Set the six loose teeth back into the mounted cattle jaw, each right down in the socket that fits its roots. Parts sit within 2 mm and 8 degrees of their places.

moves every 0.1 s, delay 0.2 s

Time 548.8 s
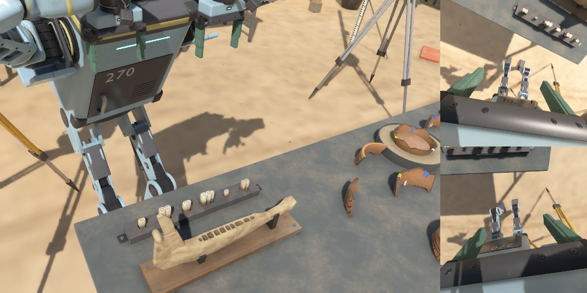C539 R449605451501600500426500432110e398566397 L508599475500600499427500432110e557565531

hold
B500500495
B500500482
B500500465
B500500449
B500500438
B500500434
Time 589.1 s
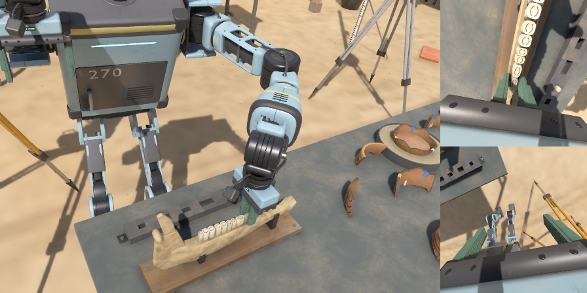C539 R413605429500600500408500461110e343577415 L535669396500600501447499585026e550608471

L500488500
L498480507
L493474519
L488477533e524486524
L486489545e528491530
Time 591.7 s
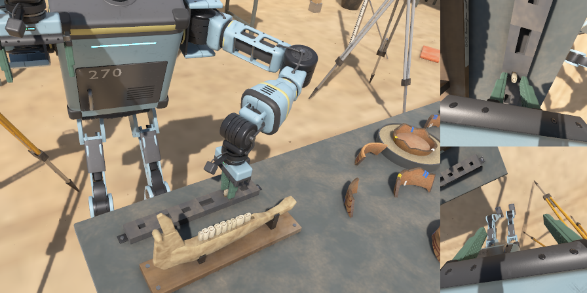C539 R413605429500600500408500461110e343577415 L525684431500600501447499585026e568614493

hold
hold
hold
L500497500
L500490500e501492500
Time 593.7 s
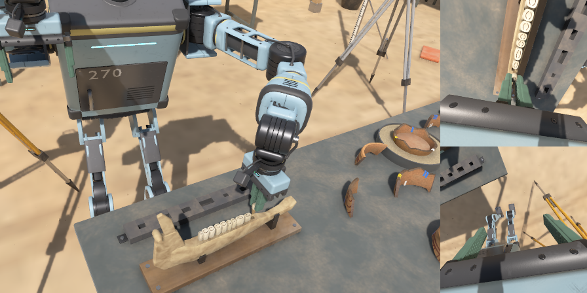C539 R413605428500600500408500461110e343577415 L539661399500600501447499585009e554604474

L500500500
hold
L500502500500499500500
L500504500
L500506500
L500510500
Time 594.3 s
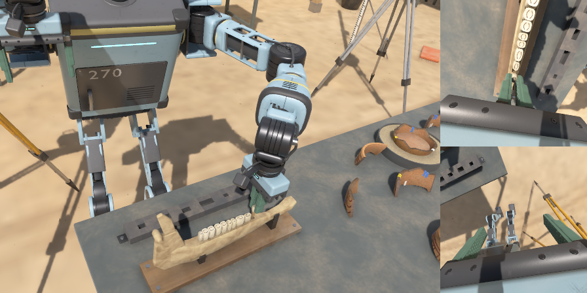C539 R413605429500600500408500461110e343577415 L539662399500600500448500585009e554605475

L500512500
L500512500
L500509500
L500507500
L500505500
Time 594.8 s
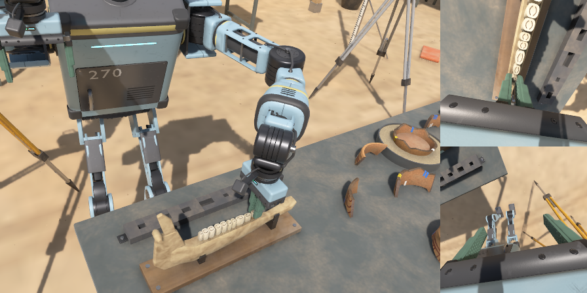C539 R413605429500600500408500461110e343577415 L539666399500600500447500585009e554607474

hold
hold
hold
L500500500
hold
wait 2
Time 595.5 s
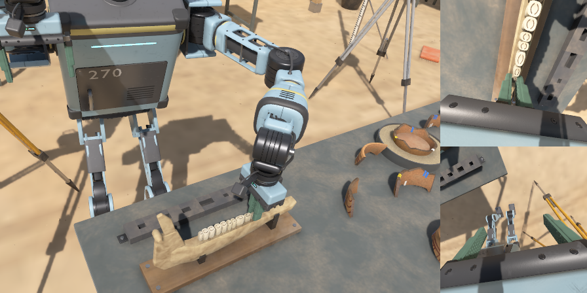C539 R413605429500600500408500461110e343577415 L539668399500600500447500585009e554608474

L500500500500500500540
L500500500500500500540
L500500500500500500533
hold
hold
hold
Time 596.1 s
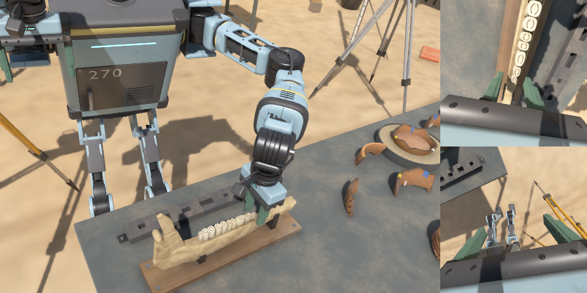C539 R413605429500600500408500461110e343577415 L539668399500600500447500585048e554608474

L500497500
L500491500
L500479500
L500465501
L499454502
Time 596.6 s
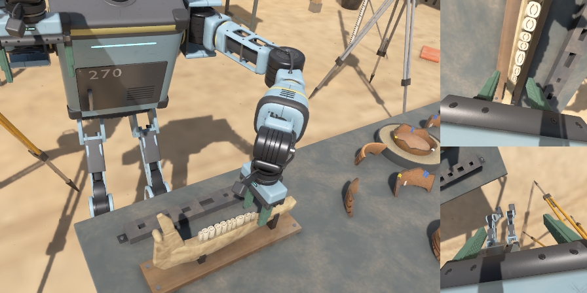C539 R413605429500600500408500461110e343577415 L539667399500600500447500585052e554608474

L497450504e500474502
L497455506
L497469506
L498483504
L499492502
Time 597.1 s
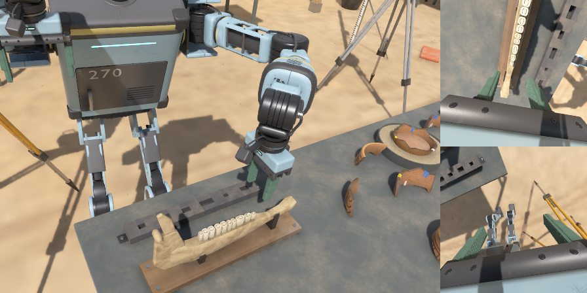C539 R413605429500600500408500461110e343577415 L538646400500600499448500585052e554597476

hold
hold
hold
hold
hold
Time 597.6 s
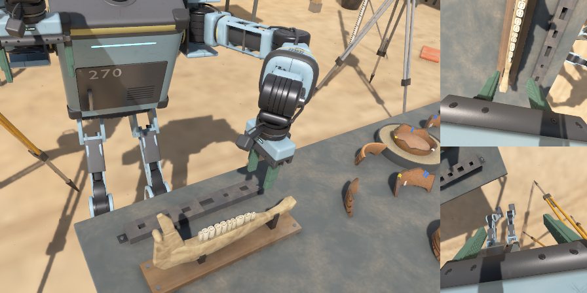C539 R413605429500600500408500461110e343577415 L537639402499600500448500585052e555595476

hold
hold
hold
hold
hold
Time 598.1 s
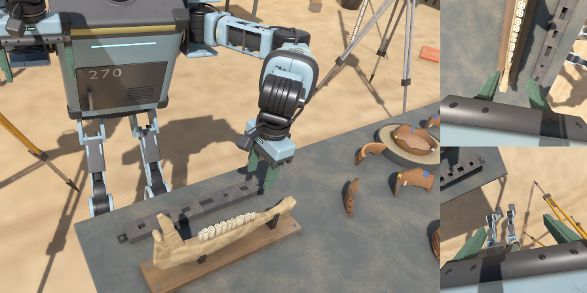C539 R413605429500600500408500461110e343577415 L538639402500600500448500585052e555595476

done
